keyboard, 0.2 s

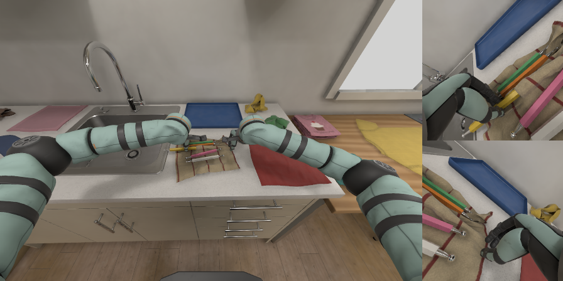R 87 439 429, -16 99 0, 0 0 100, 10, tips 13 28 105, 18 51 105, 3 51 105. L -106 426 413, 2 100 0, 21 0 -98, 6, tips 12 -28 105, 18 -46 105, 8 -48 106. Base. Head 0 35. Camera 1362, 0 68 73, 100 0 0

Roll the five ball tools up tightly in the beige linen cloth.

L> a4 r1 s2 x6
